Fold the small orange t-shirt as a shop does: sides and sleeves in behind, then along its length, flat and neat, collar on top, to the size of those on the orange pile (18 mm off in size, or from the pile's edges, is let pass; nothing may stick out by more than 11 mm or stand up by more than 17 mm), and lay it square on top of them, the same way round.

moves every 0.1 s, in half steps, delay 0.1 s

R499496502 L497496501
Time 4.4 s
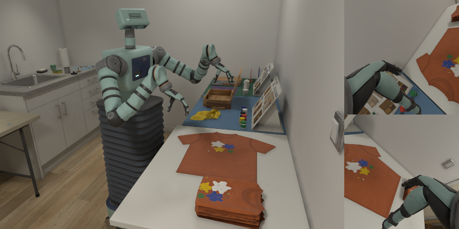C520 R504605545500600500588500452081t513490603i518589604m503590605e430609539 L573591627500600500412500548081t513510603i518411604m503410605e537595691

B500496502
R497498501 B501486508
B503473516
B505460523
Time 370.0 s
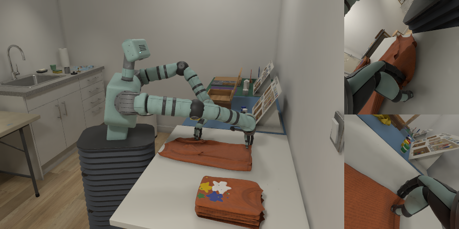C520 R601667572500600500552500585028t512519605i518560606m503559605e524598535 L535667600499600497550504586032t513483605i517439605m503438605e512574658

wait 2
Li500499500m500501501
Rt501506500i500494500m500495500 Lt500494500i500505500m500505500
L499500502
R496498500t501507500i500494500m500495500 Li500505500m500505500
Rt500507500i500493500m500495500 Lt500494500i500506500m500505500
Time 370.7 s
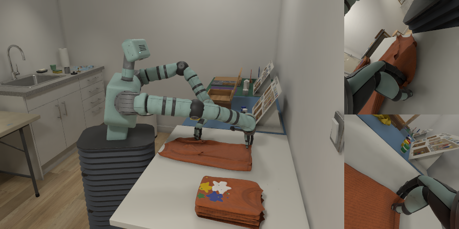C520 R601667572500600500552500585020t512523605i518555606m503555605e524598535 L535667600498600497550503586025t513480605i518442605m503442605e512574658

Rt500507500i500494500m500495500 Lt500494500i500506500m500505500
Rt500507500i500493500m500495500 Lt500494500i500506500m500505500
R496498500t500508499i500493499m500494499 Lt500494500i500506500m500505500
Rt500508499i500493499m500494500 Lt500494499i500506499m500505500
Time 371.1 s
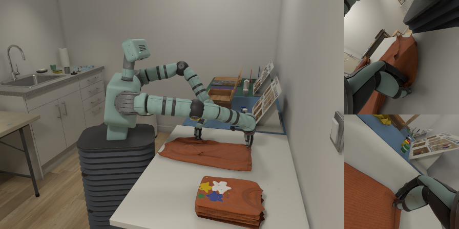C520 R601667572500600500552500585007t512529606i518548606m503549605e524598535 L535667600498600497550504586013t513474605i518448606m503448605e512574658

Rt500508499i499493499m500495500 Lt500494499i500507499m500505500
Rt501507499m500495500 Lt500494500i500506500m500505500
Rt501504499i499494498m500494499 Lt500496500i500505500m500505500
Rt501502499m500494499 L499502502t500495500i500506499m500505500
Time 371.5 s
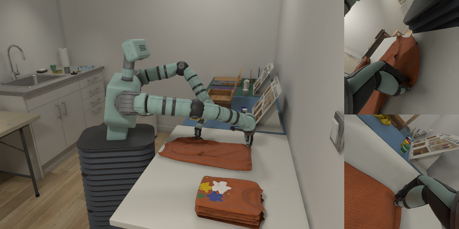C520 R601666572500600500552500585000t512532606i518544606m503544606e524598535 L535667600498600497550504586001t513468605i518455606m503455605e512574658

Rt501510497m501497498 Lt500494500i499507498m500505500
R496498500t503522492i499488495m501494496 Lt500493499i499502499m500505500
Rt504532485i498482491m501491494 Lt501490497i499507498m500503499
Rt505534483i496480490m501490494 L498502504t502478491i498514494m501507496
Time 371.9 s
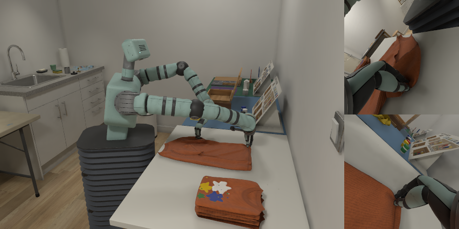C520 R601667572500600500552500585000t512534605i520542605m503542605e524598535 L535667600498600497550504586000t512467606i518456606m503458606e512574658

Rt504532484m502490495 Lt504469484i497521490m501510494
Ri496479489 L499500502t504466482i497523488m501511493
R496498500
Rt505531484 Lm500510494
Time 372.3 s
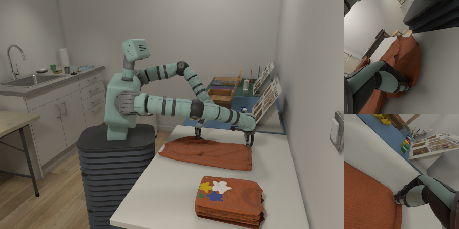C520 R601667572500600500552500585000t511537605i519542605m501542605e524598535 L535667600498600497550504586000t513466606i518456606m504460605e512574658

L497502501
hold
Rm503489494
L497500501
